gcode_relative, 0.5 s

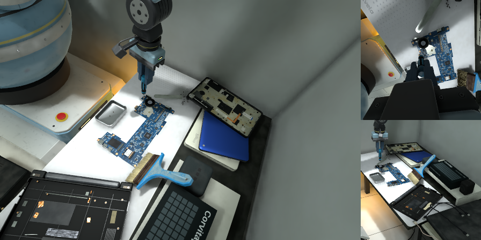R 567 57 144, -1 -3 -100, 98 -21 0, 17. Camera 796 -333 595, -11 56 -82, 89 43 17

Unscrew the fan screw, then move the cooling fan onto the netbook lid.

G91 G1 X4.1 Y-5.3 Z0.4 A0.1 B0.0 C-61.1 S0.0
